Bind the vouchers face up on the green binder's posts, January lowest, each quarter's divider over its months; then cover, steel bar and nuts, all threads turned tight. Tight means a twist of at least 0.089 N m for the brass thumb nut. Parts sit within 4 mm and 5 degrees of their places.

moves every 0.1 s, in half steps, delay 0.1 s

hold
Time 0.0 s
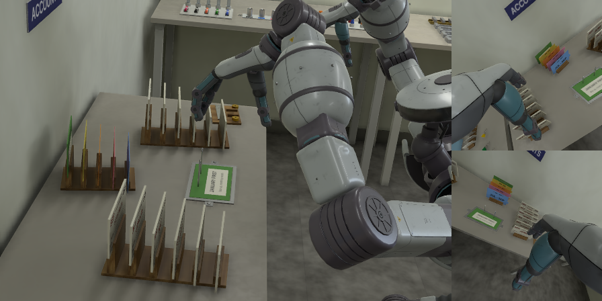C525 R586651739499600500401500517119t521486652i530630654m506630655e658669810 L519647611500600501599500483119t521514652i530370654m506370654e568655511

hold
Ri501500500m501500500
Ri503500500m502500500
Rm503500500
Ri503501500
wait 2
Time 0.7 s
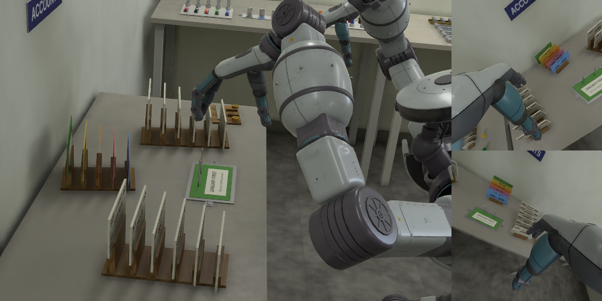C525 R586651739499600500401499517119t521486652i534630654m509630655e658669810 L519647611500600501599500483119t521514652i530370654m506370654e568655511

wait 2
R500496500 L500496500
R503490500e490496500 L503488500e490504507
R503478500e486492499 L503478500e483502513
R503468500e486482499 L503468500e485494514
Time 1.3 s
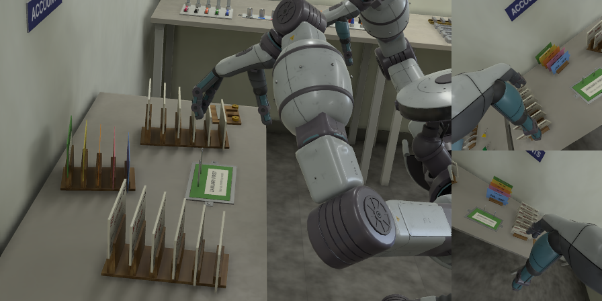C525 R586649739499600500401499517119t521486652i534630654m509630655e656669809 L520644611500600501598500483119t521514652i530370654m506370654e567655513

R503460500500500500500e484474498 L501460498e487486515
R501452498e485464497 L503448500e491472516
R501448498e484462496 L502446501499500502500e490470517
R500450500e488460496 L502450501e494468515
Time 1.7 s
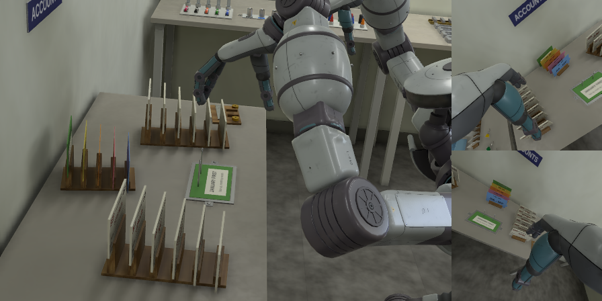C525 R587639739499600500401499517119t521486652i534630654m509630655e653662809 L520635611500600501598500483119t521514652i530370654m506370654e565650516

R500450500e494458495 L500452500e497466510
R500458500e498462496 L500458500500500500500e501466506
R500458500e498464496 L500458500e500466507
R500460500e500466497 L500458500e500468507
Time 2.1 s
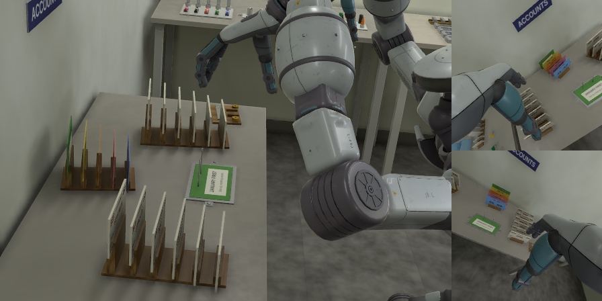C525 R587630739499600500401499517119t521486652i534630654m509630655e652654808 L520625611499600501598501483119t521514652i530370654m506370654e564643518

R500464500e500468497 L500464500e500472507
R500468500e497474498 L500468500e499472504
R498462499e497468498 L500462500e501468506
R498458499e498464496 L500458500e500464507
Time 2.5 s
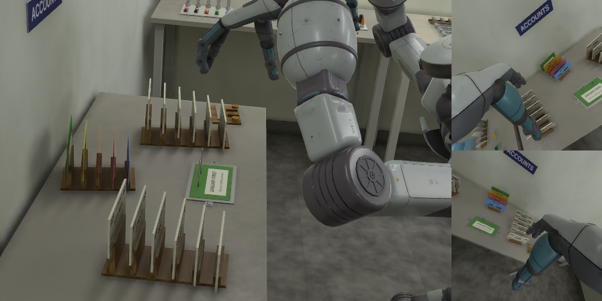C525 R587623739499600500401499517119t521486652i534630654m509630655e651647807 L520618611499600501598501483119t521514652i530370654m506370654e564637519

R500458500e498464496 L500458500e500466507
R500464500e500468497 L499464502e500468507
R499464502e500468497 L499464502e500468507
R499462502e500468497 L500462500e497470508
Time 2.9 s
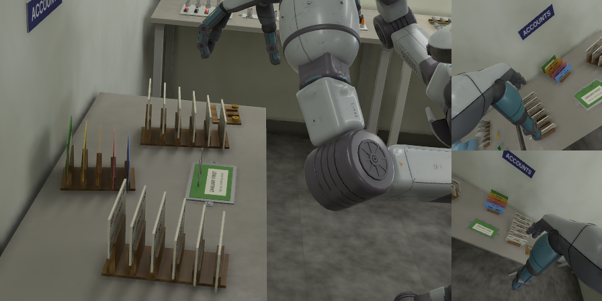C525 R587615739499600500401499517119t521486652i534630654m509630655e651640806 L520610611500600501598501483119t521514652i530370654m506370654e564631521

R500456500499500502500e500462497 L498456499e499466509
R501454498e501458498 L498454499e500464507
R500452500e502454497 L500452500e500460510
R500456500e502456497 L500456500e499464509
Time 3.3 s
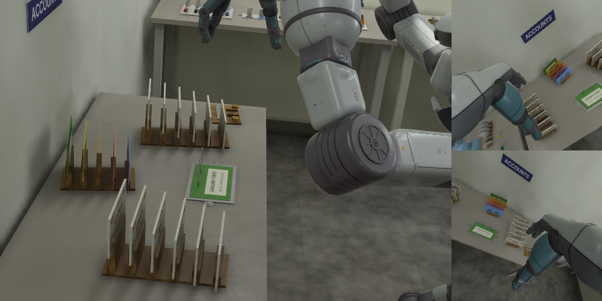C525 R587606739499600499401499517119t521486652i534630654m509630655e651632806 L520601611499600501598501483119t521514652i530370654m506370654e564624522

R498456499e501456496 L499458502e497466510
R497460500e501460498 L499460502e499468509
R499458502e501458498 L500458500e497466510
R500456500e504456498 L498454499e500462507
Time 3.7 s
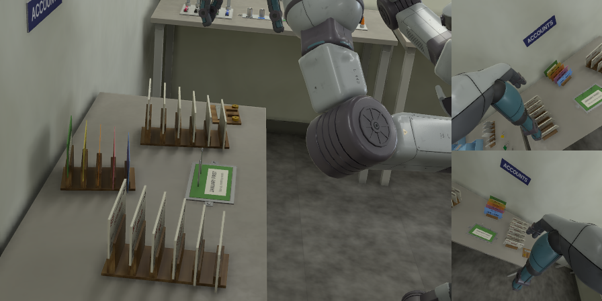C525 R586597739499600499401499517119t521486652i534630654m509630655e651624805 L520593611499600501598501483119t521514652i530370654m506370654e564617524

R500452500e504452498 L500454500e503458507
R500456500e502454497 L499458502e504460505
R499462502e502462497 L499464502e502464504
R497474500e509466501 L497474500e504468498
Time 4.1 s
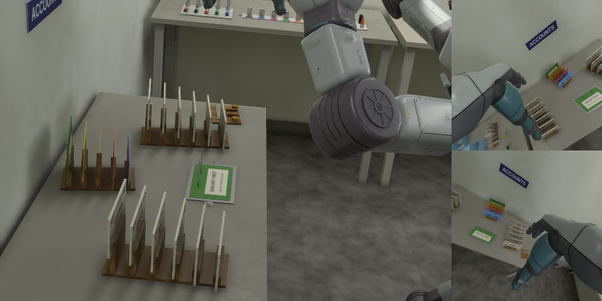C525 R586588739499600499401499517119t521486652i534630654m509630655e652615805 L520584611500600501598501483119t521514652i530370654m506370654e564609525

R497484500501500498500e509476501 L497484500e504476498
R498494499
L498502499500500497500
hold
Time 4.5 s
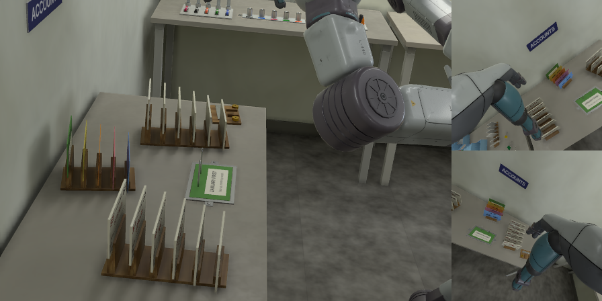C525 R586587739500600500401500517119t521486652i534630654m509630655e653612805 L519583611500600500598500483119t521514652i530370654m506370654e565607525

R499498502 L500498500500500500500
L502498501
hold
B500498501
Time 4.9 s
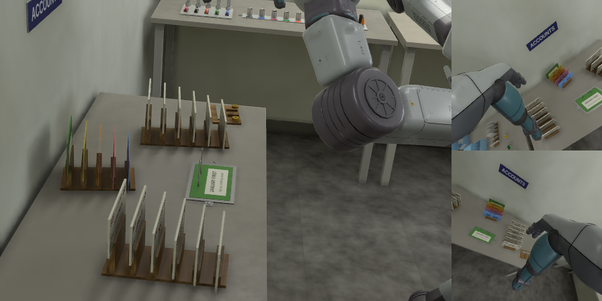C525 R586587739500600500401500517119t521486652i534630654m509630655e653612805 L519582611500600500598500483119t521514652i530370654m506370654e565607525

B499493504
B499485509
B498477513
B498471517
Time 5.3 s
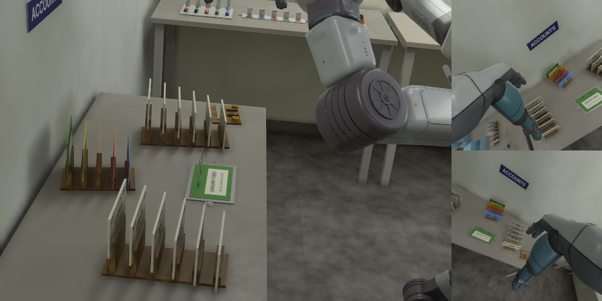C525 R585586741500600500401500515119t521486652i534630654m509630655e650612809 L521583611500600501599500485119t521514652i530370654m506370654e568607527

B497467519
B498465521
B498465520
B498467519
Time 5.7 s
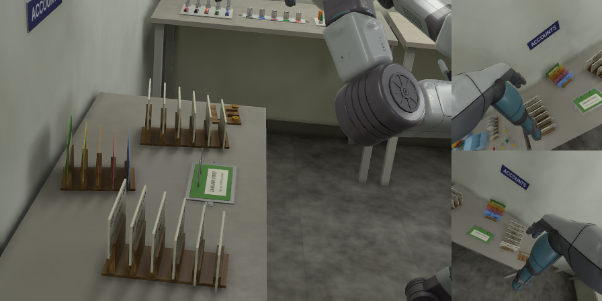C525 R583586749499600500400499510119t521486652i534630654m509630655e644612819 L526582616500600500600500490119t521514652i530370654m506370654e578607533

B498472516
B498478513
B499486509
hold
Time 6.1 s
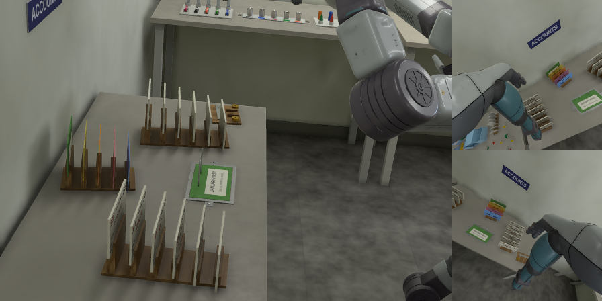C525 R580587755500600500400500506119t521486652i534630654m509630655e639612827 L529582620500600500600500494119t521514652i530370654m506370654e584607538

R500498493500500500500
hold
hold
R500500503
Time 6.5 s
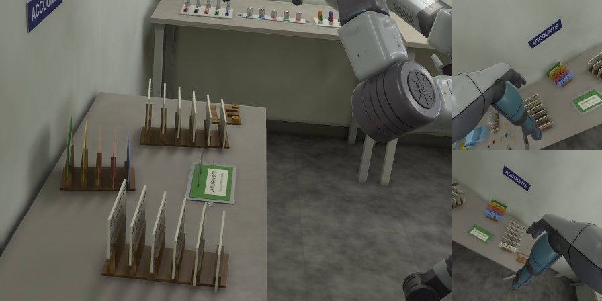C525 R580586753500600500400500505119t521486652i534630654m509630655e639612827 L528583618500600501600500494119t521514652i530370654m506370654e584607538

hold
hold
hold
hold
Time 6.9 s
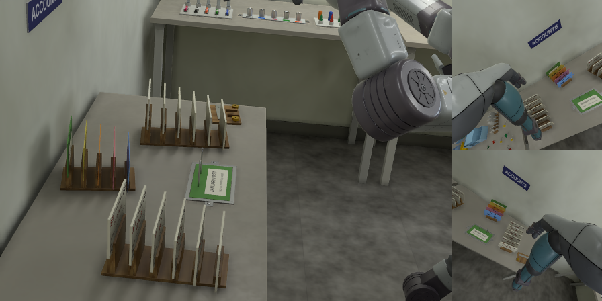C525 R580587754500600500400500506119t521486652i534630654m509630655e639612827 L529582619500600500600500494119t521514652i530370654m506370654e584607538

hold
hold
R493512507t500503501i500496501m500497500e520500507 L499512492t500497501i500503501m500503500e514500481
R482526512t500506501i500493501m500493500e537504514 L497528480499500502500t500494501i500507501m500507500e533498457
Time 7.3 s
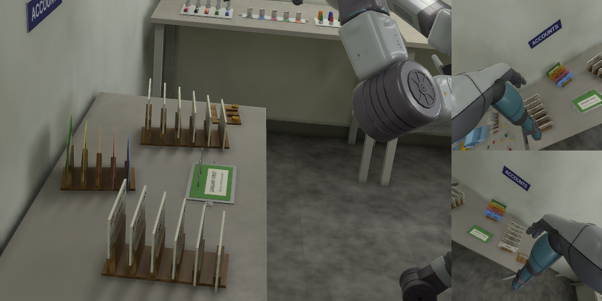C525 R580587754499600500400500505119t521487652i534629654m509630655e640612827 L528583618500600500600500494119t521513652i530371654m506370654e585607537

R466550523500498503500t500510501i500491501m500490500e550520519 L495554459500500503500t500490501i500510501m500510500e564496425
R452568529501496506500t500511501i500490500m500489500e554536521 L494572444502500504500t500489501i500510500m500511500e581502411
R443586538501496506500t500511500i500490500m500489500e561544522 L491588430502500504500t500489500i500509500m500511500e583528409
R439590540498496506500t500510500i500490500m500489500 L490594429501500506500t500490500i500510500m500511500e573550422
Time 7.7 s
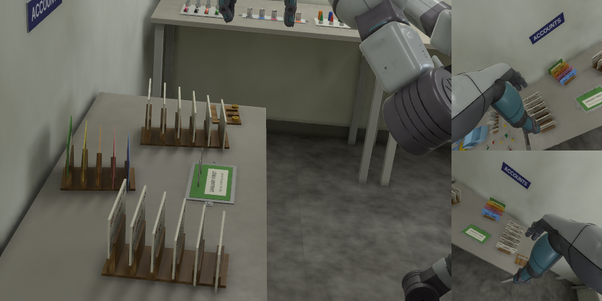C525 R571600759497600500400497504096t522500654i534616655m509617654e650617831 L527596608497600500600503494096t522500654i530384655m506383654e599608522

R436592541498496506500t500510500i500490500m500489500 L487596429501500506500t500490500i500510500m500511500
R436592541500496507500t500511500i500489500m500489500 L487594432501500506500t500490500i500511500m500511500
R439590540t500511500i500489500m500489500 L490592431t500489500i500510500m500511500
R439590540500498507500t500510500i500489500m500489500 L493594428501500506500t500490500i500511500m500511500
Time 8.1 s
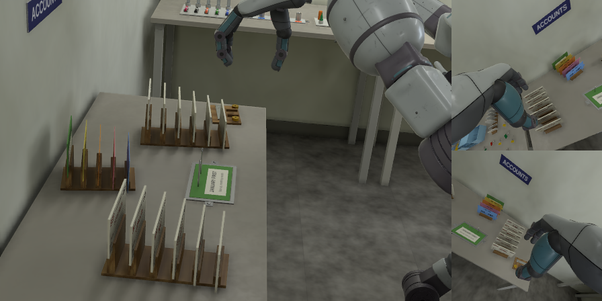C525 R558618767494600500400494501070t522513653i534603655m509603655e659624834 L525615595494600500600506494070t522488654i530397655m506397654e612619510

R438592539500496507500t500509500i500489500m500489500 L491594427501500506500t500491500i500511500m500511500
R436594541500496507500t500509500i500489500m500489500 L490594429501502506500t500491500i500511500m500511500
R436594541500496507500t500509500i500489500m500489500 L489594430501500506500t500491500i500511500m500511500
R435594542500496507500t500509500i500489500m500489500 L490596431t500491500i500511500m500511500
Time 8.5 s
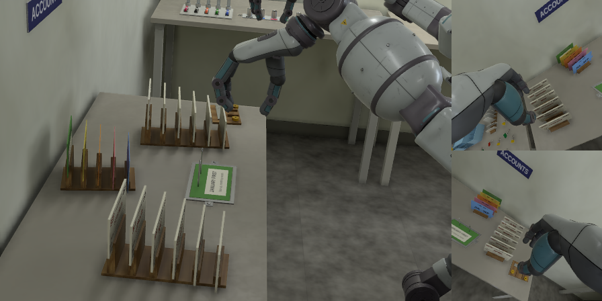C525 R545636775491600499400491499045t522524653i534589655m509589655e664628835 L523634580490599501599510494045t522477654i530411655m506411655e628627501

R436594541500496507500t500510500i500489500m500489500 L491596430499500504500t500490500i500506500m500505500
R436592541500496507500t500511500i500494500m500493500e500510500 L490594429501500506500t500489500i500506500m500505500
R436592541500498507500t500511500i500494500m500495500 L490594429501500506500t500498499i500504499m500502499
R436592541500498507500t500502499i500497499m500498499 L490594429501500506500t501488496i500513497m500507498
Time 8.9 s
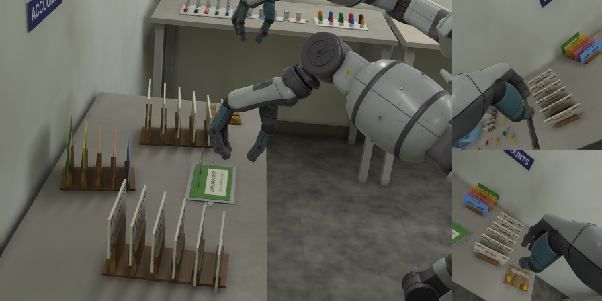C525 R532654783487599499401487496023t522536654i534579655m509579655e665631835 L521653566487599501599513494027t522466653i530419655m506418654e643631496

R438590539500496507500t501512496i499490497m500491497 L490592431501500506500t499499500i500502500m500502500
R443584538501496506500t500502500i500498500m500498500 L491586437501500506500t500496499i500502499
R457564528501498506500t500506499i499498500m500499500 L493566451t501485496i500508497m500504499
R471542516t501515495i499494498m500495497 L495544467499500504500t500501501i500497501m500500501
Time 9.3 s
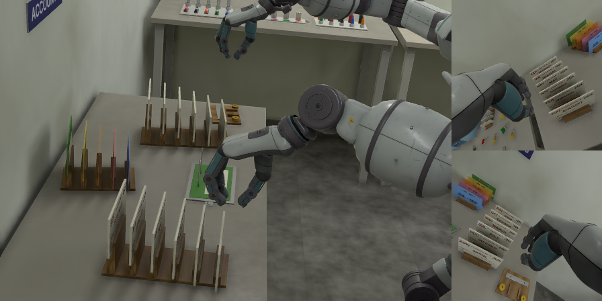C525 R521670790484599498401484494012t522542652i533574654m509574654e661635834 L519669553484599501599516494015t522459651i530426653m506422654e653631493

R485518507t499498501i500502501m500501501 L497522483t500498500i500500501m500502499
Rt500501500i500499500m500499500 Lt499509503i500492502m500497501
Rt499490504i501505502m500504503
R500500500
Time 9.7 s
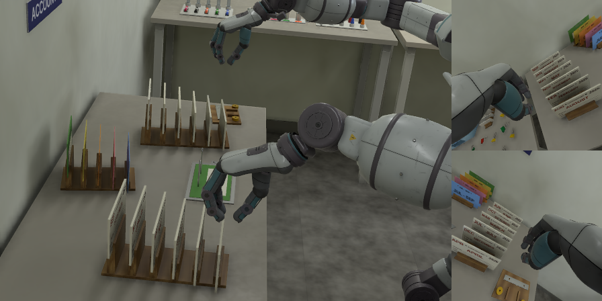C525 R519672791483599499402483494008t522545652i533573654m509573654e660636834 L518672551482598501598518494019t522461653i530422654m506421654e655631493

hold
Rm500501500 L500500503498502499500
L500500510494506501500
L502498521489510505500
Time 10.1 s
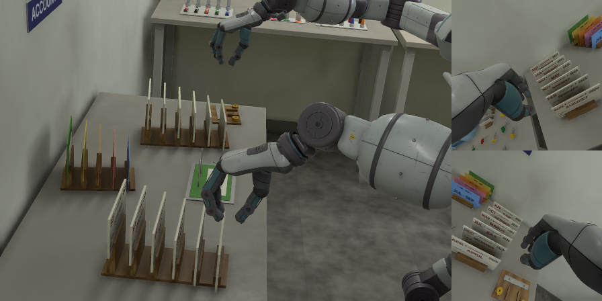C525 R519672791483598499402483494014t521540654i534575655m509575655e660636834 L518672552483598500598517492022t521463653i530421654m506421654e654631493

L504498535483518507500
L506498546479524509500
L504500552476526510500
L504500552473528510500
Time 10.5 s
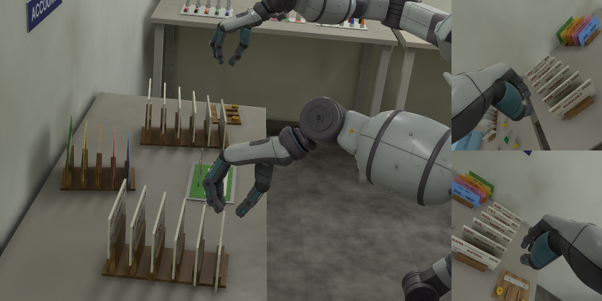C525 R519672791483598499402483494015t521540654i534575655m509575655e660636834 L519672560476596489595521476022t521463653i530421654m506421654e652632493

L505500555473528510500e477502505
L506500553473528510500
L508500555473528510500
L509502553473528510500
